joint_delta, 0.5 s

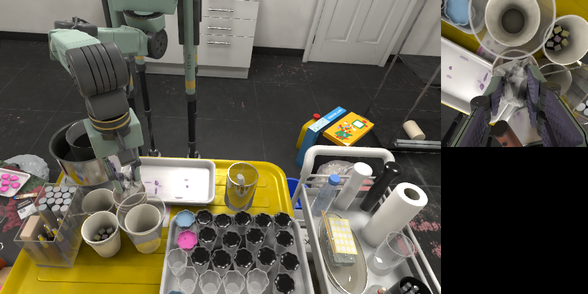R joints 23 112 -85 54 -74 106 5, 849 68 1008, 0 0 -100, 50 -87 0, 27. Torso joints 590. Camera 1228 235 1480, -71 4 -70, 0 100 6

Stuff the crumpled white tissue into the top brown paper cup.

R526471492559491464524540
